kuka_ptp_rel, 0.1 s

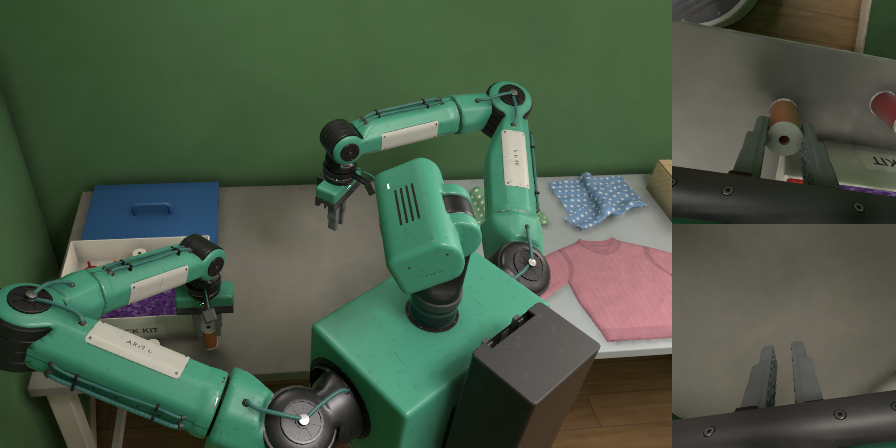R joints 116 46 -101 121 109 -88 54, 467 -173 203, 0 0 -100, -33 94 0, 15. L joints 113 38 -120 121 98 -68 42, 480 154 68, 0 0 -100, 56 83 0, 28. Torso joints 538. Base. Camera -329 563 1136, 55 -51 -66, -65 -76 5

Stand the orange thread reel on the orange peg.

R: PTP_REL {A1 0.09, A2 -0.02, A3 0.06, A4 -0.07, A5 0.13, A6 -0.10, A7 -0.03}
L: PTP_REL {A1 1.65, A2 0.15, A3 0.43, A4 -0.09, A5 1.92, A6 -0.86, A7 -0.75}
L: GRIP(24.5)
SET_torso({t1 -1.1})
